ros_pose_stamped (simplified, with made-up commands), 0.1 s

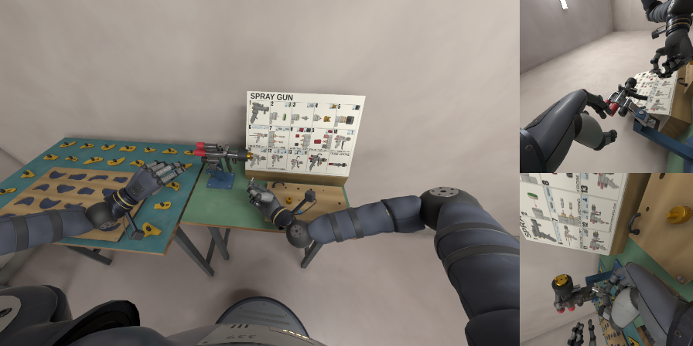R 476 96 944, 28 90 33, 76 0 -65, 0, tips 18 35 106, 20 55 108, 7 45 63, -10 42 56, -22 42 51. L 469 314 988, 89 -38 -26, 4 62 -78, 30, tips 15 -25 125, 24 -70 125, 6 -69 126, -10 -40 66, -21 -39 59. Base. Camera 129 10 1393, 67 8 -74, 12 -99 0
right_pose: {position: {x: 0.4758, y: 0.0957, z: 0.9439}, orientation: {x: -0.560, y: -0.144, z: -0.430, w: 0.693}}
right_gripper: {position: 0.0000}
right_thumb: {thumb_x: 0.0175, thumb_y: 0.0354, thumb_z: 0.1056}
right_index: {index_x: 0.0197, index_y: 0.0545, index_z: 0.1078}
right_middle: {middle_x: 0.0065, middle_y: 0.0450, middle_z: 0.0630}
right_ring: {ring_x: -0.0100, ring_y: 0.0422, ring_z: 0.0561}
right_little: {little_x: -0.0220, little_y: 0.0421, little_z: 0.0509}
left_pose: {position: {x: 0.4686, y: 0.3143, z: 0.9883}, orientation: {x: -0.209, y: 0.764, z: -0.380, w: 0.477}}
left_gripper: {position: 0.0296}
left_thumb: {thumb_x: 0.0152, thumb_y: -0.0247, thumb_z: 0.1245}
left_index: {index_x: 0.0241, index_y: -0.0695, index_z: 0.1252}
left_middle: {middle_x: 0.0065, middle_y: -0.0691, middle_z: 0.1257}
left_ring: {ring_x: -0.0097, ring_y: -0.0402, ring_z: 0.0659}
left_little: {little_x: -0.0211, little_y: -0.0395, little_z: 0.0590}
base: {forward: 0.0000, left: 0.0000, turn_left: 0.000}

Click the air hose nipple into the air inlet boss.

right_pose: {position: {x: 0.4844, y: 0.1407, z: 0.9233}, orientation: {x: -0.591, y: -0.220, z: -0.466, w: 0.620}}
right_thumb: {thumb_x: 0.0182, thumb_y: 0.0407, thumb_z: 0.1033}
right_index: {index_x: 0.0201, index_y: 0.0490, index_z: 0.1048}
right_middle: {middle_x: 0.0066, middle_y: 0.0446, middle_z: 0.0630}
right_ring: {ring_x: -0.0101, ring_y: 0.0427, ring_z: 0.0560}
right_little: {little_x: -0.0216, little_y: 0.0422, little_z: 0.0510}
left_pose: {position: {x: 0.4685, y: 0.3143, z: 0.9881}, orientation: {x: -0.209, y: 0.764, z: -0.381, w: 0.477}}
left_gripper: {position: 0.0294}
left_thumb: {thumb_x: 0.0153, thumb_y: -0.0246, thumb_z: 0.1245}
left_middle: {middle_x: 0.0065, middle_y: -0.0691, middle_z: 0.1256}
left_ring: {ring_x: -0.0098, ring_y: -0.0401, ring_z: 0.0655}
left_little: {little_x: -0.0208, little_y: -0.0395, little_z: 0.0591}
